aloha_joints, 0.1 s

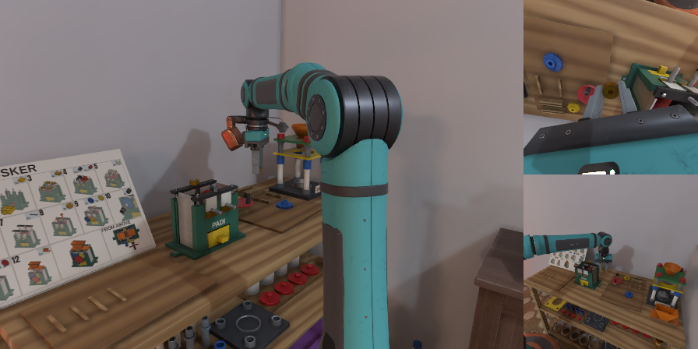R joints 31 3 91 0 86 -59, 600 -324 196, 0 0 -100, -48 88 0, 27. Base. Camera -149 453 464, 66 -70 -26, -73 -69 0
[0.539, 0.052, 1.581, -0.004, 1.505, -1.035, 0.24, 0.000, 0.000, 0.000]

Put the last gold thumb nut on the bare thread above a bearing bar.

[0.452, -0.001, 1.613, -0.003, 1.527, -1.096, 0.00, 0.000, 0.000, 0.000]
